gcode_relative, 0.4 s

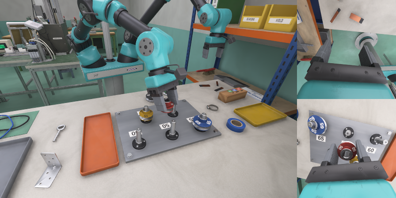R 881 -46 121, 41 9 -91, 22 -98 0, 49. L 643 430 170, 1 0 -100, -26 -97 0, 78. Camera 1194 -289 380, -75 41 -52, 48 88 0

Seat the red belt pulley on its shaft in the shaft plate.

T1 G91 G1 X36.9 Y3.3 Z-11.8 A0.2 B-0.2 C-10.6 S39.9
